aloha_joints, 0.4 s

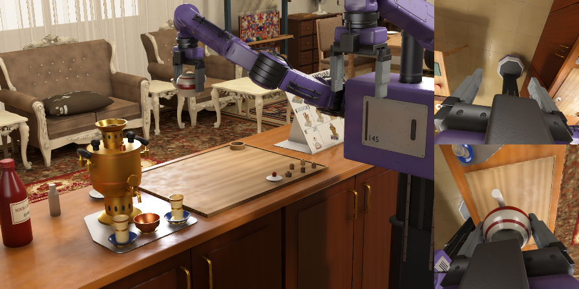R joints 113 1 -110 82 124 -143 -35, 353 -590 1282, 0 0 -100, 0 -100 0, 86. L joints 140 -3 20 24 57 -158 80, 560 170 1410, 0 0 -100, 0 -100 0, 94. Torso joints 825. Base. Camera 1623 877 1684, -65 -70 -29, -72 69 -3
[2.439, -0.049, 0.344, 0.419, 0.987, -2.750, 1.396, 1.00, 1.973, 0.017, -1.911, 1.434, 2.172, -2.493, -0.615, 0.91, 0.825, 0.000, 0.000, 0.000]

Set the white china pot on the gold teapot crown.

[2.383, -0.061, 0.365, 0.326, 1.091, -2.893, 1.521, 1.00, 1.978, 0.018, -1.899, 1.419, 2.170, -2.496, -0.597, 0.86, 0.826, 0.047, 0.000, 0.000]
